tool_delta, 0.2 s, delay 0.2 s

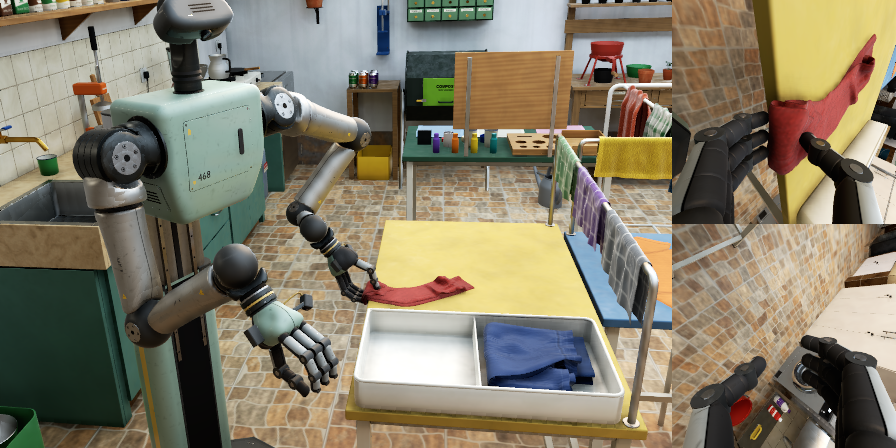R -64 647 902, 54 75 -39, 60 -66 -44, 40, tips 0 -30 145, 23 28 147, 0 28 147, -23 28 147. L 60 860 1623, 64 74 -22, 70 -67 -24, 34, tips 0 27 145, 23 -25 147, 0 -25 147, -23 -25 147. Base. Camera 869, -1 37 93, 100 4 0

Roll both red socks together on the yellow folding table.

R500500500500500500499t500500500i500500500m500500500r500500500 L500497505499500500499t500500500m500500500r500500500 B500500500
